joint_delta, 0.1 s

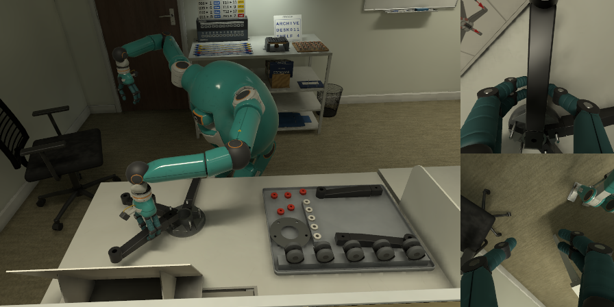R joints 115 138 -84 130 108 -88 -94, 284 -472 192, 1 0 -100, -35 94 0, 67, tips 0 -43 145, 12 41 147, -12 42 147. L joints 96 67 -65 78 -96 86 -49, 621 312 75, 8 4 -100, 14 -99 -3, 26, tips 0 22 145, 12 -21 146, -12 -21 146. Torso joints 375. Base. Camera 857 1049 872, -52 -64 -56, -76 65 -3

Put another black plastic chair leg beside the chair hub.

R500500500500500500500501t500500500i500500500m500500500 L486494497498492485504485t500472487i500523490m500521492
